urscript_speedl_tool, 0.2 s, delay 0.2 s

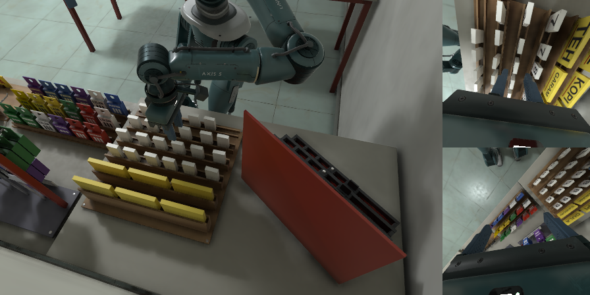R -390 321 654, 0 100 0, 65 0 -76, 110. L -142 556 422, 1 100 0, -30 1 -95, 34. Base. Camera 695, -4 84 55, 100 4 0

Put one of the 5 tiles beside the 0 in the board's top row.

speedl(in_tool([0.000, 0.000, 0.000, 0.00, 0.00, 0.00]), a=5) # right
rq_move(0) # right
speedl(in_tool([-0.003, 0.002, 0.038, 0.00, 0.00, 0.00]), a=5) # left
rq_move(176) # left
set_base([0.000, 0.000, 0.00])
